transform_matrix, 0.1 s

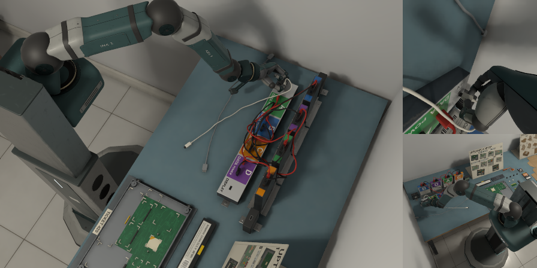R 487 -566 56, -3 -90 -44, 98 6 -19, 1, tips 18 35 107, 19 57 108, 7 45 63. Base. Camera -371 -789 1431, 36 26 -89, 46 -88 -7
matrix: -0.194 0.980 -0.031 0.487 0.434 0.058 -0.899 -0.566 -0.879 -0.188 -0.437 0.056; gripper: 0.001; thumb: 0.018 0.035 0.107; index: 0.019 0.057 0.108; middle: 0.007 0.045 0.063
base: 0.000 0.000 0.000

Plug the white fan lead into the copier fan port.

matrix: -0.195 0.980 -0.032 0.489 0.433 0.057 -0.899 -0.565 -0.880 -0.189 -0.436 0.055; gripper: 0.000; thumb: 0.019 0.040 0.104; index: 0.019 0.052 0.106
